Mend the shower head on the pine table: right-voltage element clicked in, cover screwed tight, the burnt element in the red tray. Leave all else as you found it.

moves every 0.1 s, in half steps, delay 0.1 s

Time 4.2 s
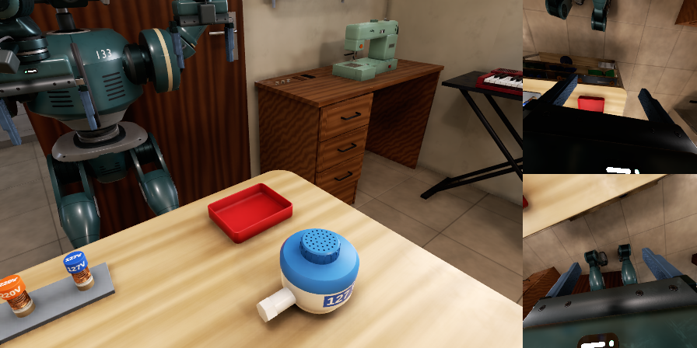C530 R406553382500600499413499450110e334518367 L466536441500600500586500551110e478489515

hold
B502501501
B505505503
B511511507
B516517510
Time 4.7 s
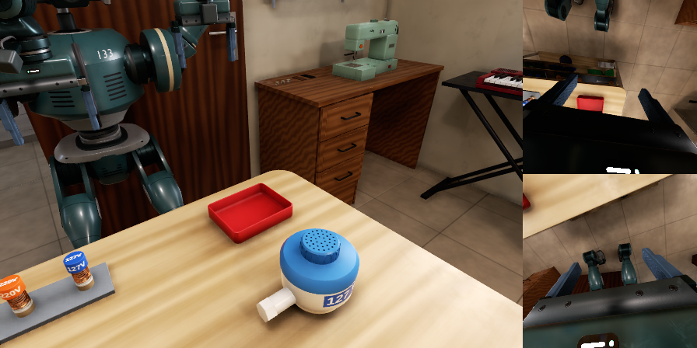C530 R408553381500600499414500450110e336518366 L468536441500600500586500551110e479489515

B521522513
B526526515
B529529518
B532532520
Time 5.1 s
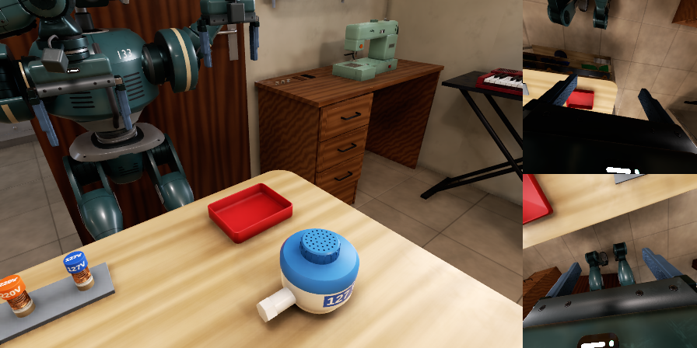C530 R427553380500600499416500446110e353518362 L484536442500600500584500555110e490489516

B534534521
B535536521
B535537521
B536537522
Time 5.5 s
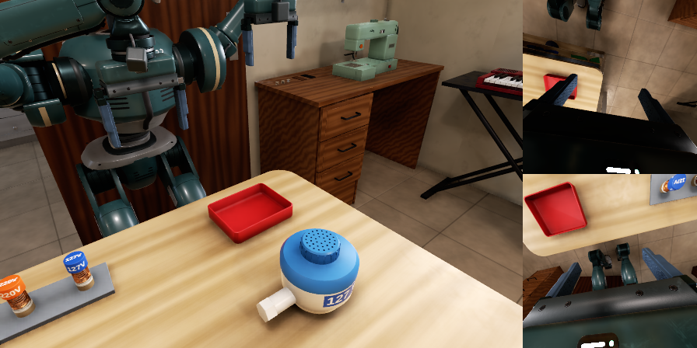C530 R457553378500600499420499440110e388518355 L510536444500600500579500561110e512489519

B535535522
B532533520
B530530518
B527527516
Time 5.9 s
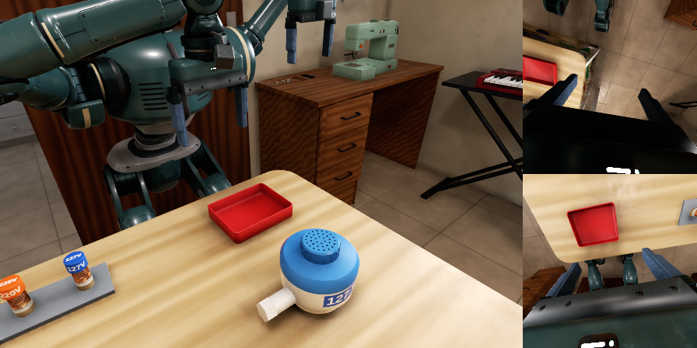C530 R481553379500600499423499436110e410518352 L530536448500600500576500565110e526489523

B523523514
B517518511
B512513508
B507507505
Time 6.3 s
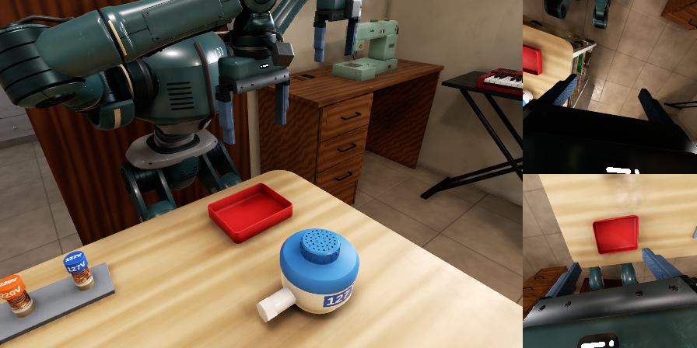C530 R498553381500600499426499433110e429518351 L544537451499600500573501568110e538489526

hold
hold
hold
hold
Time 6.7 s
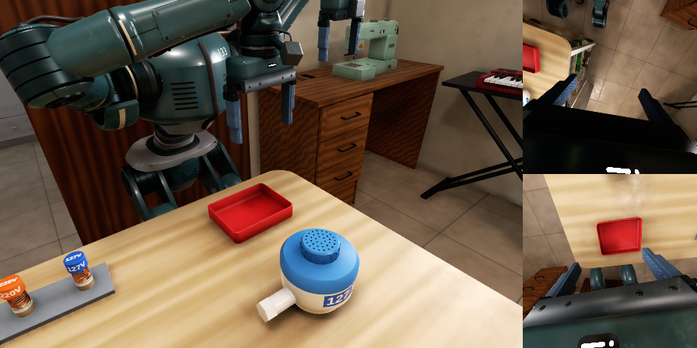C530 R499553381500600499426499432110e433518351 L545536452500600500573500568110e540489527

R505500491500526500465e491478505 L514498504489486505500
R509502479500554500500e489470509 L529496510479470509500
R509500477500576500500e491478507 L545496514466454516500
R509502475500590500500 L555496513457442523500
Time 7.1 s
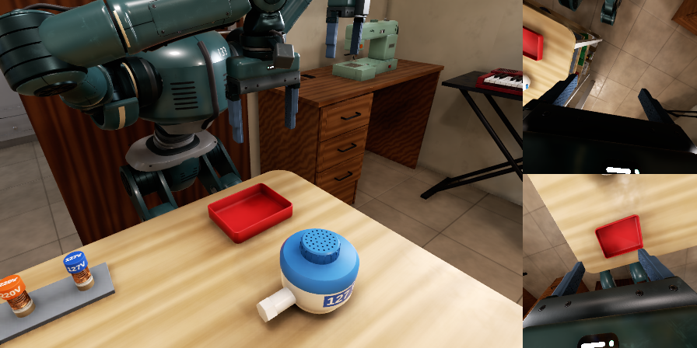C530 R501554378500600499411500454092e432514352 L549536453496599488561512578110e541493531

R514502467500598500500 L559498509452438528500
R517502460500602500500 L558502503453440535500
R518502456500606500500 L557506495453444541500
R518502454500606500500e501488506 L554510485454448545500
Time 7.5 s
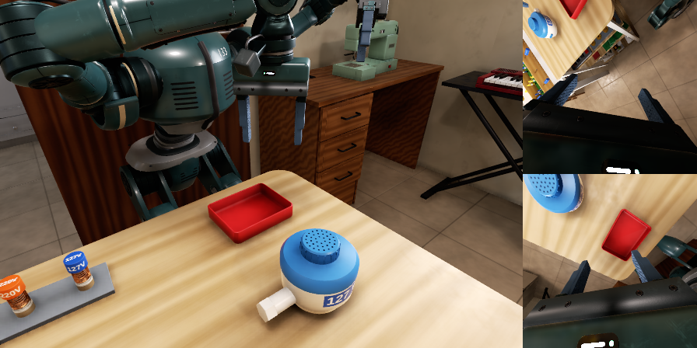C530 R504554370500600499404500528075e431512352 L562536454487586451514551585110e546514546

R518502456500604500500e503486508 L548514472455454551500
R516504456500604500500e507488509 L544518455457460555500
R518504456500606500500 L536520434460466562500
R518502456500604500500 L526522419464472564500e508540487
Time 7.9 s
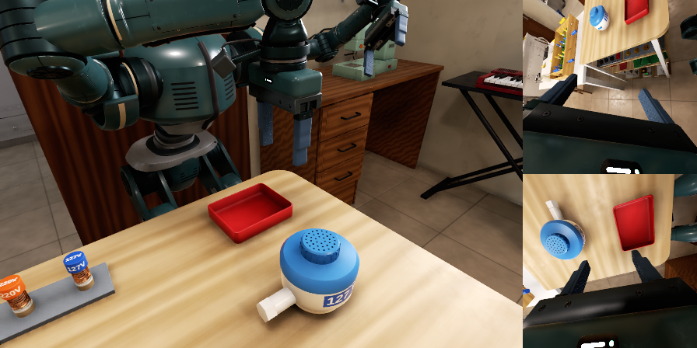C530 R507555360500600500453500588075e432510354 L573539446480557420463571560110e553545547

R512502467500578500500 L513514429476482549500e510518485
R507502479500554500500 L503508444486490533500e518528472
R506502483500542500500 L498506451491494525500e518538468
R506500483500538500500 L498506453491496523500e516540466
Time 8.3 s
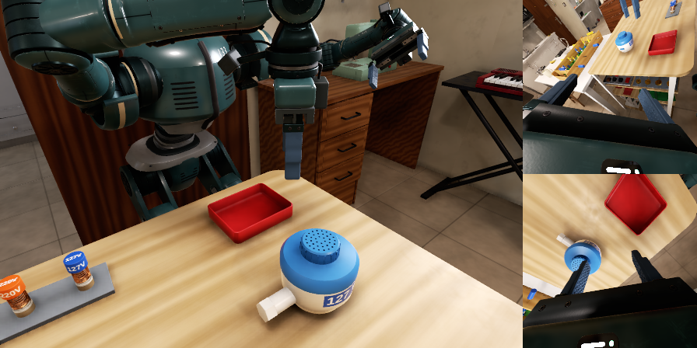C530 R510555354500600500506500600075e435509355 L575542432474535410433561543110e556553543

R508500483500538500500 L498506453491496523500
R511502475500560500500 L488510430492496531500
R515504464500588502500 L474512400493498541500
R516504456500604502500 L462512384497500542500
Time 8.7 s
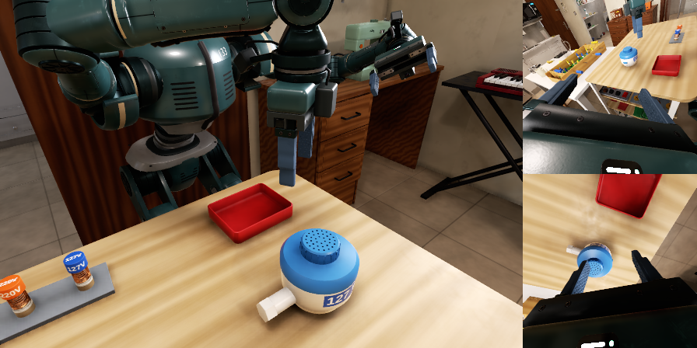C530 R512555347500600500554500584075e438509357 L572544415469521407418543537110e561565528

R518502454500610500500 L452514381501500540500
R518502456500610500500 L445514388504500533500
R518504456500610502500 L439518392508502529500
R515508460500608502500 L436524395511502526500
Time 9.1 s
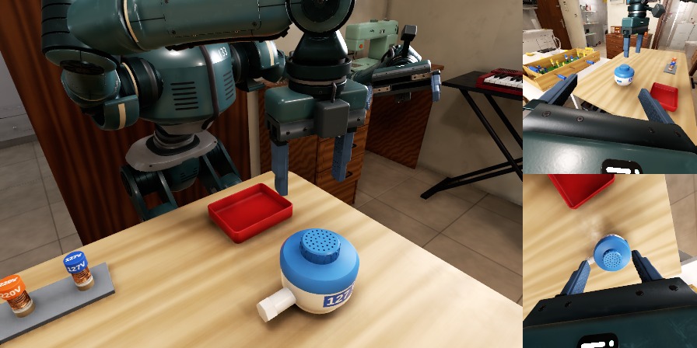C530 R516556339500600500597500526075e443509359 L561547392464515408410522539110e564571511

R512512467500604500500 L434530399512500520500
R509516473500602500500 L431538405514498514500
R509518475500602502500 L431548409517496510500
R506516483500596502500 L434560413517494506500
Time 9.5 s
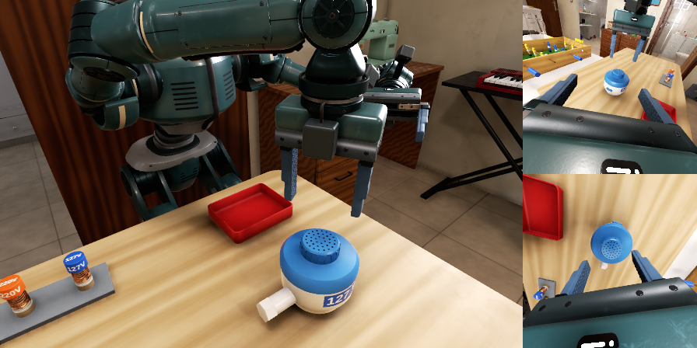C530 R518558331500600500586500449075e449512361 L546554370461519410409505540110e565572492

R503516492500590502500 L436570416516494502500
R500514496500586500500 L443582424512494497500
R502514500500586500500 L448594431510494497500
R500512500500578502500 L458594447508494497500
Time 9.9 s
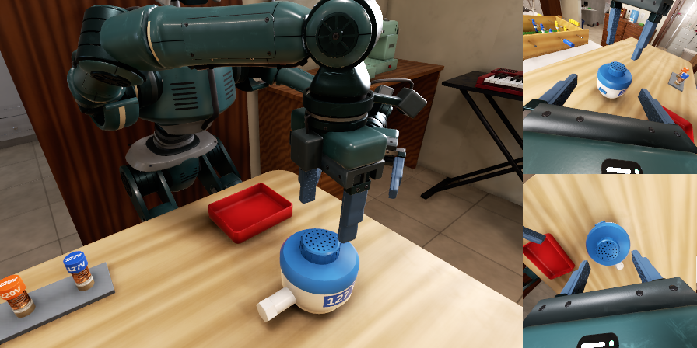C530 R519562330500600500534500406075e451514362 L532570353464528411407500537110e561573475

R500508500500564502500 L468582464
R500504500500542500500 L480558481
R500502500500520500500 L489536491
R500500500500506500500 L497516496
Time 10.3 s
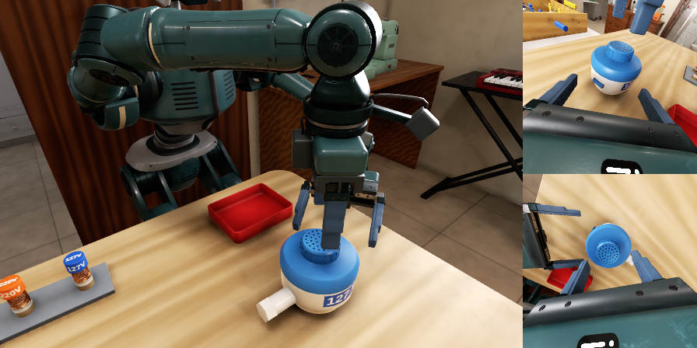C530 R519563330500600500494500400075e451514362 L525585345466530411407500536110e555579468

hold
hold
R498516504 L493512489
R495530507 L485524476
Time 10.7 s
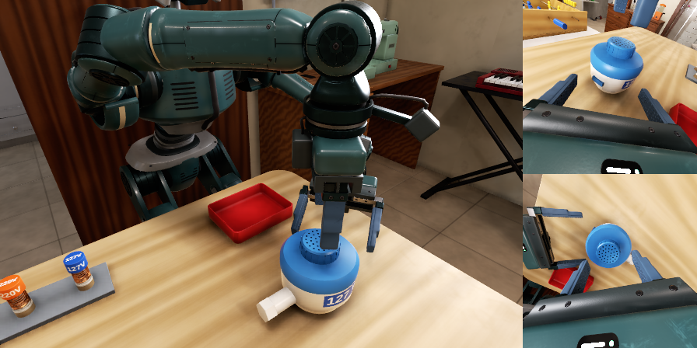C530 R519564330500600500493500400075e451514362 L525586345466531411406500535110e554580468

R495534505 L480530467
R498530504 L482526468
R500528502 L486518470
R498526500 L489510472
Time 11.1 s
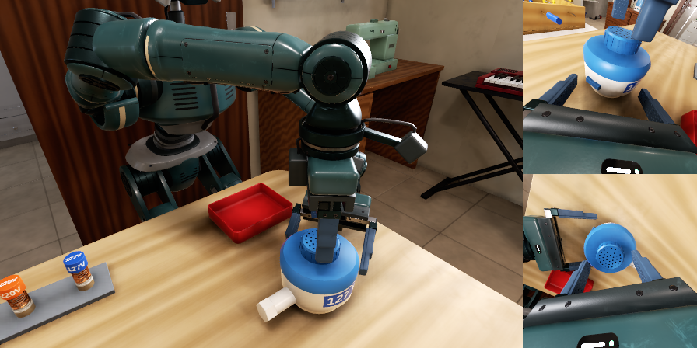C530 R518571331500600500493500400075e449515360 L521592338466531411407500536110e550582462

R500524500 L489504474
R500520500 L489502474
R500514500 L491502473
R500506500 L491502475
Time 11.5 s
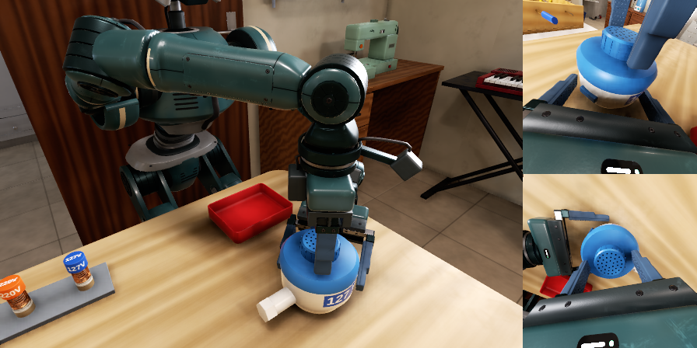C530 R518576331500600500493500400075e448517358 L518593332466531411407500535110e546582456

R500502500
Re501494504 L499500496
hold
L500500500500500500460
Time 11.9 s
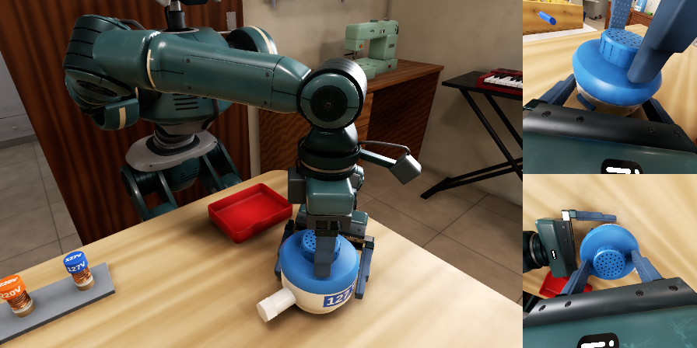C530 R518576331500600500493500400075e448517359 L517594329466531411406500535110e544581453

L500500500500500500460
L500500500500500500460
L500500500500500500490
L500500500500500500490
L500500500500500500490
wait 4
R502500500500500500491
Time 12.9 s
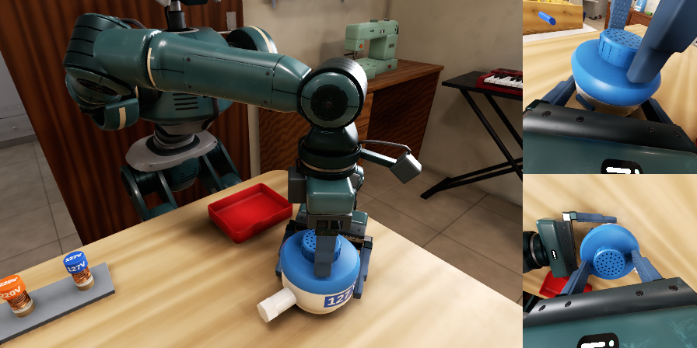C530 R518576331500600500493500400075e449516359 L517594329466531411407500536106e544581453

R502500500500500500460
R502500500500500500460
R500500500500500500460
R500500500500500500460
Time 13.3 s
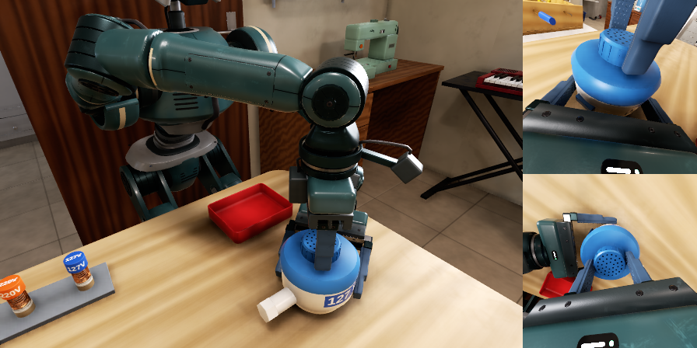C530 R519576331500600500493500400052e449517359 L517594329466531411407500536106e544581453

R500500500500500500490
R500500500500500500490
R500500500500496500490
R500500500500474500500
R500500500500444500500
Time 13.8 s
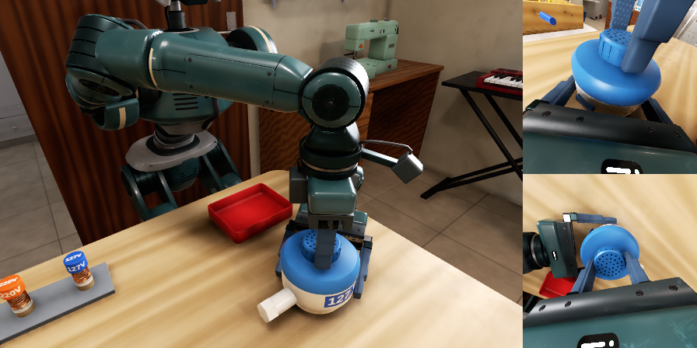C530 R519576331500600500495500400051e449517359 L517594329467531411406500535106e544581453

R498500500500416498500
R498500500500398498500
R500500500500392498500
R500500500500392498500
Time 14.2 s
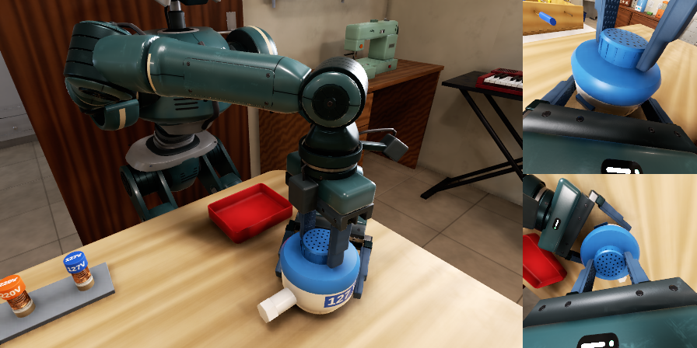C530 R519576331500600500557500418051e448518358 L517594329466531411406500535106e544581453

R500500500500394498500
R500500500498394498500
R500500500498392498500
R500500500500394498500
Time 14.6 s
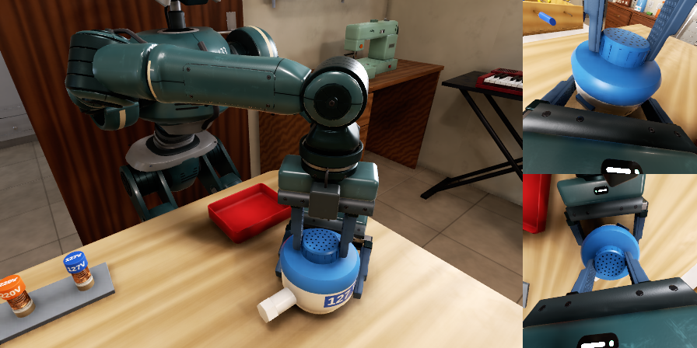C530 R519576331499600500599501485051e448521357 L517593329466531411406500535106e544581453

R500500498500394498500
R500500500500392496500e495500495
R502500500500392496500
R502500500502392496500
